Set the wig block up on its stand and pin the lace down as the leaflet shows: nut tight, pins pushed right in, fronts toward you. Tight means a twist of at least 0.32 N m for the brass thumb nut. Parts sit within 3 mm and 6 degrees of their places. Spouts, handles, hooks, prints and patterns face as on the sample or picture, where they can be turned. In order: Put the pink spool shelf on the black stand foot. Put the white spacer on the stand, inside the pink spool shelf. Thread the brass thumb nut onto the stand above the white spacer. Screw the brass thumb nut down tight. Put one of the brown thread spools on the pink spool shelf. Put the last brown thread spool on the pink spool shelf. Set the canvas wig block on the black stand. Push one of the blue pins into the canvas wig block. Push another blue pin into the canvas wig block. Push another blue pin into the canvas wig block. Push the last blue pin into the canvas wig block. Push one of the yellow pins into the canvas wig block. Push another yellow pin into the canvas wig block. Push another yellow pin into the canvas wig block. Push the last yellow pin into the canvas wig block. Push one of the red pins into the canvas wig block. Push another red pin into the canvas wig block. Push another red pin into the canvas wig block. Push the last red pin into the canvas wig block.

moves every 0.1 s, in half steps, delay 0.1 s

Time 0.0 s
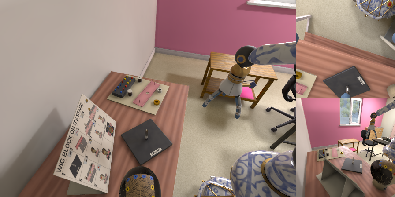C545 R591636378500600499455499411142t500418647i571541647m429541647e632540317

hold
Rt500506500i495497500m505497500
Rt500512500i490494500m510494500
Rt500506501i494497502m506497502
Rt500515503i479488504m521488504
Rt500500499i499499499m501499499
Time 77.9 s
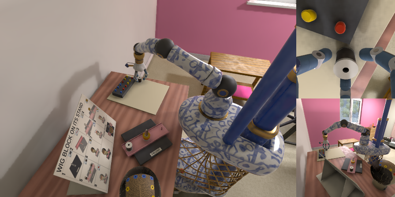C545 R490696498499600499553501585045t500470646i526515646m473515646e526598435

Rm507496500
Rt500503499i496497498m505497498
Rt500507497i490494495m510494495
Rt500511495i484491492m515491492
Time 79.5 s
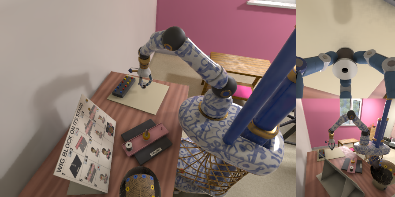C545 R500686467499600500548500588028t500478645i519511645m481511646e531575413

R533476396497494499500
R535480395
R534484393499496498500
R534488393499496496500
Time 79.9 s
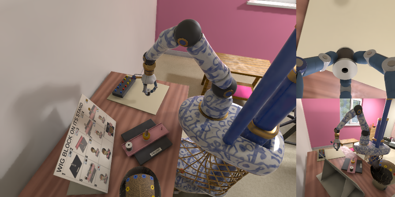C545 R507681444499600500546501589028t500478645i519511645m481511646e540563399

R535490395499496496500
R533494396499494498500
R532498394
R534502393497496499500
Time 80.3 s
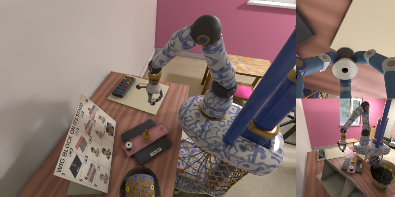C545 R515680418500600500542500591028t500478645i519511645m481511646e555554385

R534504393497494499500
R533506398m513491493e541490458
R532506400500496500500
R527506412500496500500
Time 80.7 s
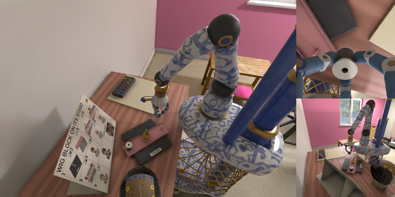C545 R522681398500600500539500592028t500478645i519511645m481511646e563552378

R522506430497496499500
R514510456497498499500
R506510477
R502506493
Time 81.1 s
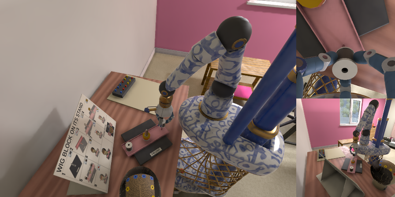C545 R526683385500600500537500593028t500478645i519511645m481511646e568551372

hold
R500500500
hold
hold
R501506502
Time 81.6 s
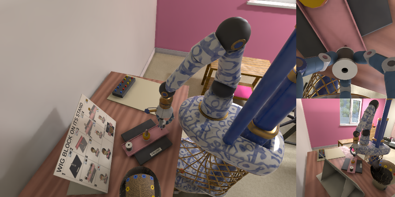C545 R527684384501600500537500593028t500478645i519511645m481511646e567551372

R501514502499500503500i488491494
R499518503
R501522502
R500528500
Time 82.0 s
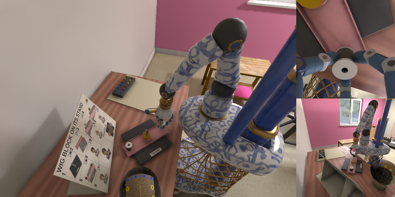C545 R527686384500600499537501593028t500478645i519510645m481511645e565552372

R500530500
R501524502m512491494
R501516502
R500508500
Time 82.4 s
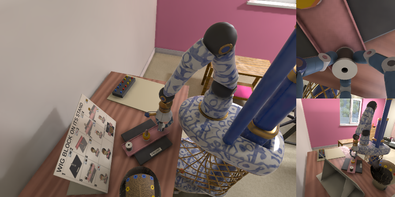C545 R527692385500600499537501593028t500478645i519510645m481511645e558556372

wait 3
Rt500506498i493496497m506495497
Rt500501500i499500500m501500500
Rt500499500i501500500m499500500
Rt500498500i502501500m499501500
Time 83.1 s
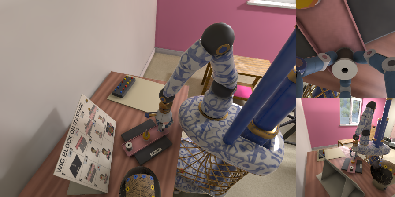C545 R526693384499600499537501593031t500476646i521511646m480511646e557556372

Rt500498500i502501500m498501500
Rt500497500i502501500m498501500
Rt500493500i507504500m493504500
R500498500i506504501
R500490500t500495501i505504501m494503501
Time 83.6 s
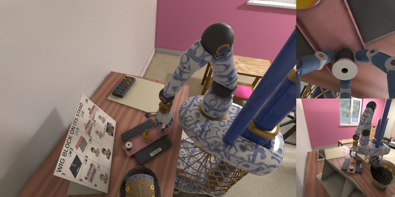C545 R526693384499600499537501593043t500470646i526514646m475514646e557556372

R500480500i503502501m497502501
R501470497500498500500
R500464492500494500500
R495466476500484500500
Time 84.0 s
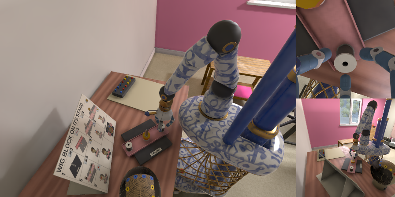C545 R526687384499600499535501593049t500467647i528516647m472516647e564553372

R490468461500476500500
R485462446500466500500
R484456436500458500500
R480448427500452500500
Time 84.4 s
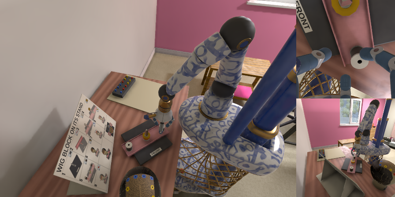C545 R524680375499600499516501599049t500468647i528516647m472516647e570551371

R478440421500448500500
R476438422500446500500
R473438425500446500500
R470436423500446500500
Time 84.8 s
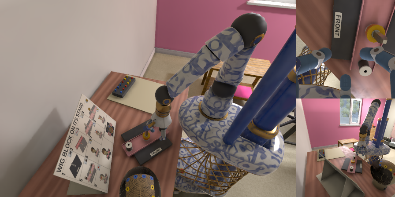C545 R519667358500600499476501597049t500467647i528516647m472516647e577549371

R470436423500448500500
R470438423499446498500
R468442424499446498500e492512473
R465446421500446500500
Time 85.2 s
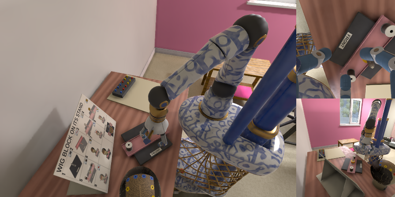C545 R513653341501600500439501579049t500467647i528516647m472516647e577549370

R466450416498446501500
R463456415498446501500
R464462411500446500500
R467470406500448500500
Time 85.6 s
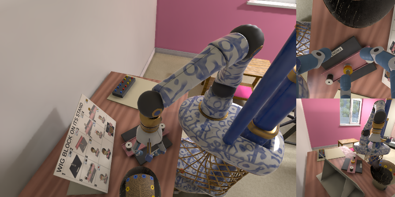C545 R505642323500600500412500548049t500468647i528516647m472516647e573553363

R469478407497448499500
R473484412497452499500
R478490423498458501500
R484494436498464501500
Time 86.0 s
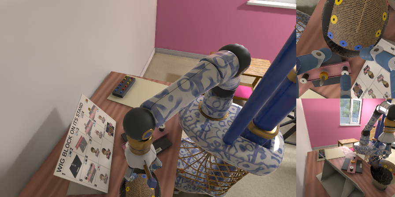C545 R499638303501600500401501512049t500468647i528516647m472516647e564563353

R487498452498474501500
R491504469498484501500
R497508484498492501500
hold
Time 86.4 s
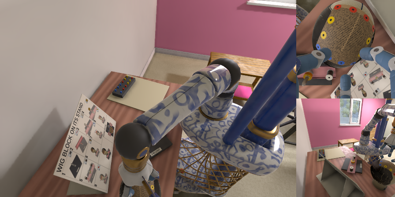C545 R497638293501600500400501494049t500468647i528516647m472516647e558571347

R500502500500500500500
hold
hold
Rt500499500m499501500
Rt500488502i511506502m489506502
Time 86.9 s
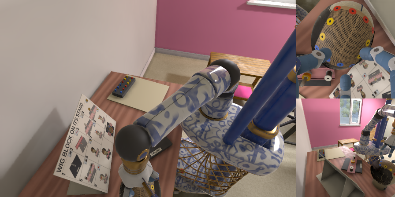C545 R497638293501600500400501494049t500467647i528516647m472516647e558571347

Rt500460501i533519501m467519501
Rt500440490i551529492m446531490
Rt500438478i556532480m446532481
Ri540523479m461523479
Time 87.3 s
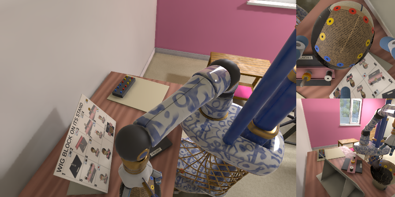C545 R497638293501600500400501494142t500410640i574543643m424544642e558571347

Rt500481487
hold
Rt500492493m497501498
hold
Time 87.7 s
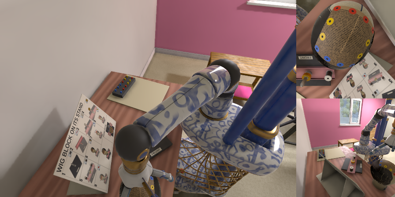C545 R497638293501600500400501494142t500391628i595555629m406555629e558571347

Rt500502501i497499502m503498502
R500508500t500505504i495497504m505497504
R500522500i495497504
R502542499t500505504i495497503m505497503
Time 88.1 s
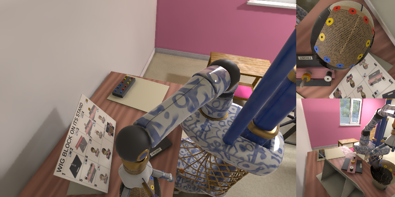C545 R497640293501600500400501494142t500394630i592553632m408553632e558571347

R500556500t500506505i496498503m505498503
R500564500t500501501i500501500m501500500e504510486
R500568500t500504503i496498503m504498503e504514484
R501568502t500502501i499499500m501499501
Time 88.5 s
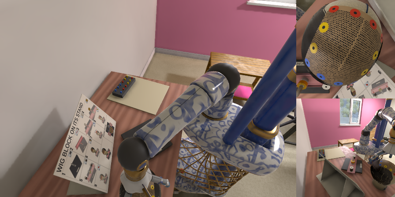C545 R497652293501600500400501494142t500399633i589551634m412551634e558573345

R501564502t500503502i498498502m504498503
R500546500t500508505i492495505m510494506
R500528500t500499500i499500500m500500499
R500512500t500498499i501501499m497501498
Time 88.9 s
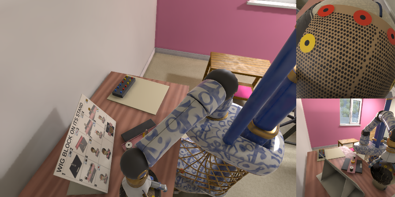C545 R497665293501600500400501494142t500404637i583548638m419547638e557577342

hold
hold
hold
Rt500506505i494497505m505497504
Rt500512508i489494508m510495508
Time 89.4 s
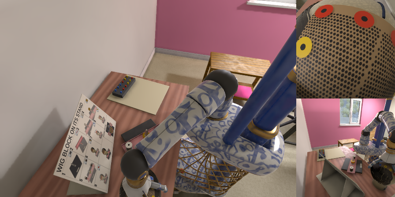C545 R497666293501600500400501494142t500401636i585549636m414549636e557577342

Rt500513509i488493509m511494509
Rt500501500i489493507m510494507
Rt500496497i490494504m511494505
Rt500499499i498499501m502499501
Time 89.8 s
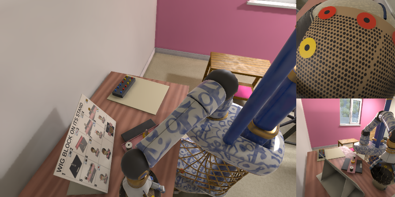C545 R497665293501600500400501494142t500409641i574543644m423544643e557577342

Rt500513506i485492506m517491507
Rt500528510i466481508m535480509
Rt500536509i450472505m551471506
Rm550471505
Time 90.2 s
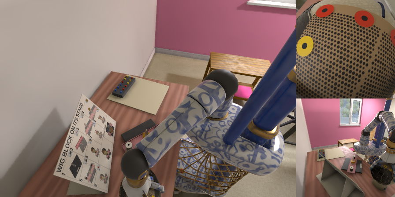C545 R497665293501600500400501494142t500412643i571541646m428542645e557577342

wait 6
R500502500
R500500500
hold
R500498500
R500496500
R500494500
R500492500
R500490500
R501486502
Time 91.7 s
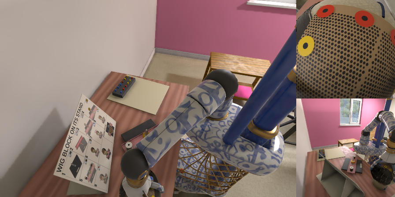C545 R497665293501600500400501494142t500412643i571541646m428543645e557577342

R501482502
R501480502
R500472500
R501468510500498500500t500532507i451472503m549470504
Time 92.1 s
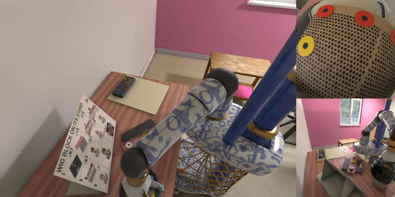C545 R497662293501600500400501494142t500412643i571541646m428543645e557576343

R504470526500496500500
R505468549500492500500
R507462569500486500500
R507456584500482500500
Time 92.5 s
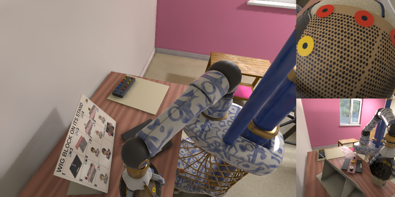C545 R497657299501600500400501490142t500412642i571541646m428542645e559570347

R507450592501482497500
R506444594501482497500
R507440596502480499500
R506438594502480499500
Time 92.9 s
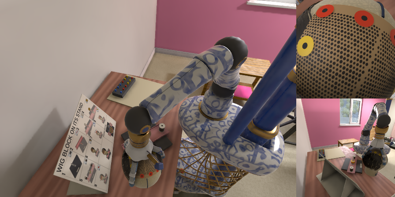C545 R499646320500600499403500475142t500412642i571541646m428542645e565556364

R505440591501480497500
R504444593501480497500
R507452598502482499500
R508468602502482499500
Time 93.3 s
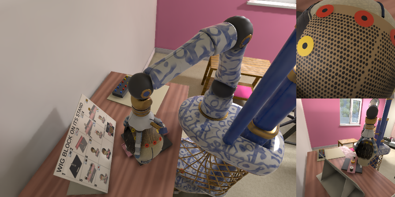C545 R500635338501600499408500461142t500412642i571541646m428542645e569550374

R511486603502480499500
R510500595502482499500
R510506579501486497500
R506508555501490497500
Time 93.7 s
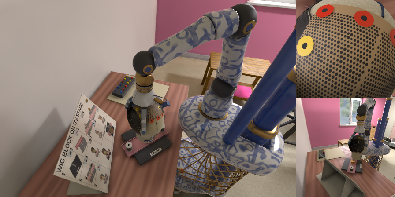C545 R502633359500600499414499449142t500412642i571541646m428542645e576545385

R503510530
R502506512
R501500504502500499500
hold
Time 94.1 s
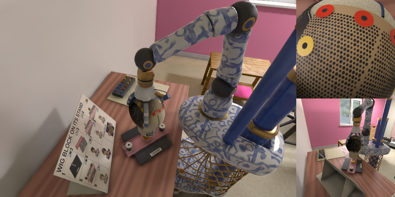C545 R502636367501600499417500445142t500412642i571541646m428542645e576545387

hold
Rt500532508m549469504
R500498500
R503504501
R503510501
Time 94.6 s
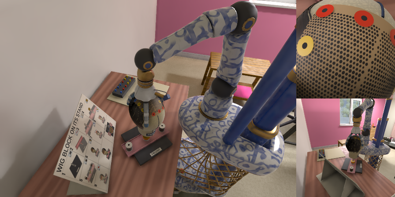C545 R502636367501600499417500445142t500412642i571541646m428542645e576545387

R503514501
R503520501e496502489
R501526502
R502532499
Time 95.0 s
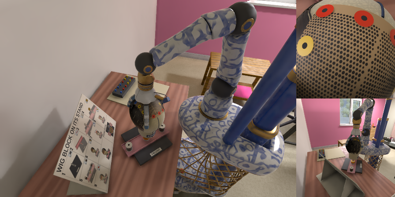C545 R503640368501600499417500445142t500412642i571541646m428542645e575545386

R501534502
R500524500
R502516499
R502506499
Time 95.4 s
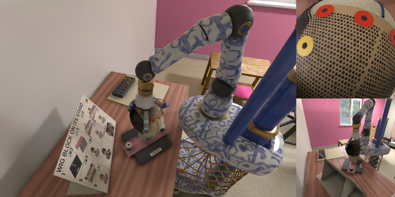C545 R503648368501600499417500445142t500412642i571541646m428542645e572547383

hold
R501500502
hold
hold
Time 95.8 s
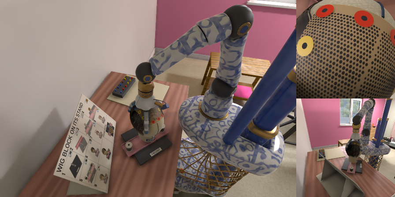C545 R503649368501600499417500445142t500412642i571541646m428542645e572547383

R500500500500496500500
R502500499500490500500
R501500497500480500500
R501500497502472499500
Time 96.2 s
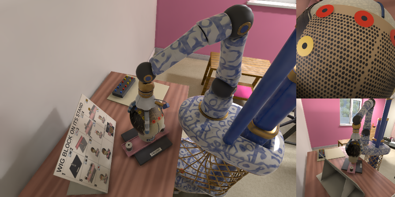C545 R503649368500600499420500440142t500412642i570541646m428542645e572547383

R502500499502468499500
R502500499500464500500t500531508i454469503m551472504
R502500499500460500500i457467503m554474504
R502500499501458502500i458466503m555475505
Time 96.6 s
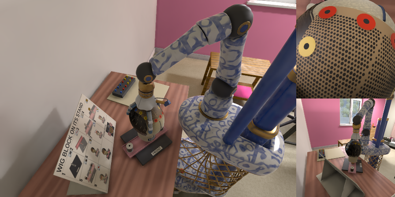C545 R503649367501600499434500425142t500411642i567543646m424539644e572546384

R502500499501458502500
R502500499503456501500i459466503m555477504
R502500499503456501500m556476504
R504500499500456500500
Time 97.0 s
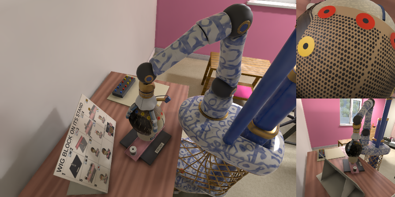C545 R504649367501600499458500409142t500411642i568542646m425540645e572546385

R504500499500458500500
R504500499501460502500t499531508i459465503m557476504
R501500497501466502500
R502500499500474500500
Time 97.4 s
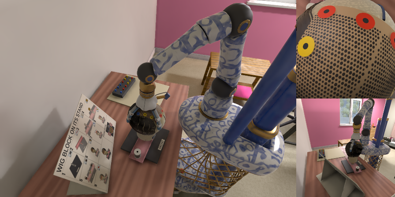C545 R504649367501600499477499403142t500411642i568542646m426540645e572546386

hold
Rt499532508i459465503m556477504
Rt499532508
Rt499532508i458465503
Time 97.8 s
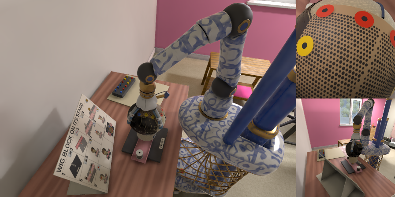C545 R504649367501600499483499401142t500411642i570541646m427541645e572546386

Rt499532508i457466503m554475503
R502500499502492499500t499532508i456466503
Rt499532508
Rt499532508
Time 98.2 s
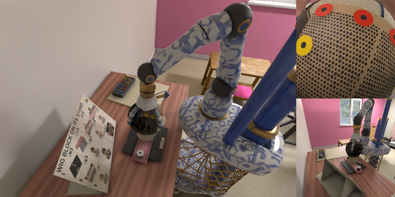C545 R504649367501600499484499401142t500411642i571540646m428541645e573546386

Rt499532508m552475503
Rt499532508
R500500500502500499500t499532508
R500498500502504499500t499532508
R500498500502510499500t499532508i454468503m550474503
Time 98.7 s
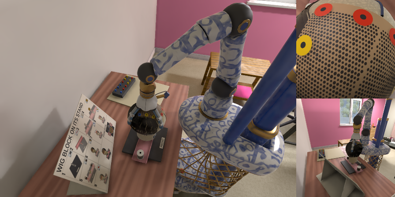C545 R504649367500600499484499401142t500410641i572539646m429542646e573546386

R500498500502518499500t499532508i453470503m549472503
R499498503499518498500
R499498503499514498500
R500498500
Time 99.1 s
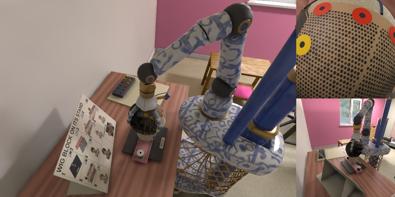C545 R504649367500600499472499404142t500410641i573538646m430542646e572546386

Rt499533508i452471503m548472503
hold
Rm547471503
R500496500
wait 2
